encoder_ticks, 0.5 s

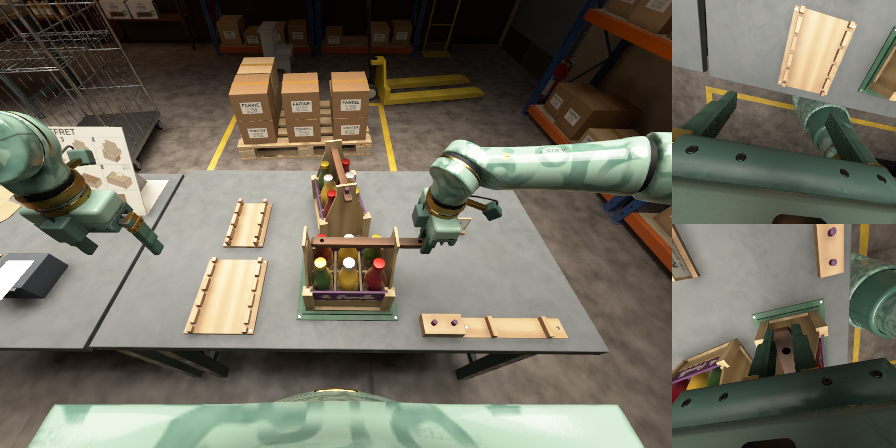R joints 92 42 -112 105 -119 82 -49, 427 -198 218, -1 0 -100, -100 1 1, 19. L joints 101 80 -105 120 120 -102 72, 358 381 310, 0 0 -100, 0 -100 0, 110. Torso joints 461. Base. Head 0 52. Camera 106 0 692, 62 0 -78, 0 -100 0
3100,2521,779,3245,694,2982,1496,19,3203,2955,858,3414,3413,893,2862,110,461,0,0,2048,2048,2635

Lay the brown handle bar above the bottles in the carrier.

3091,2468,791,3232,691,2990,1533,1,3203,2955,858,3413,3413,893,2862,110,461,0,0,2048,2048,2635
